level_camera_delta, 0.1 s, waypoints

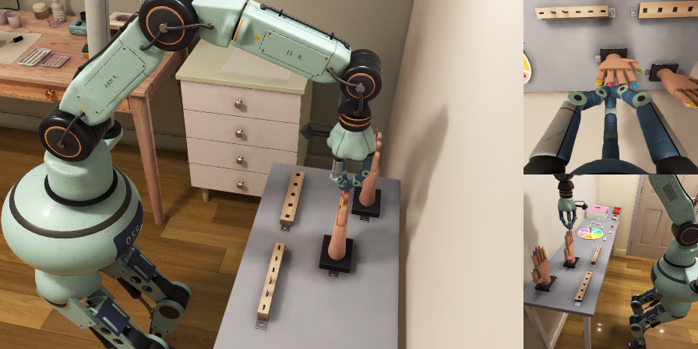R 182 696 804, 0 100 0, 69 0 72, 0, tips 0 -6 146, 5 2 147, -4 2 146. Base. Camera 938, 1 64 77, 100 -1 0

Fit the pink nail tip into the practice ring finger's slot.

R495486495500525500500t500498499i501501499m498501499 B500500500
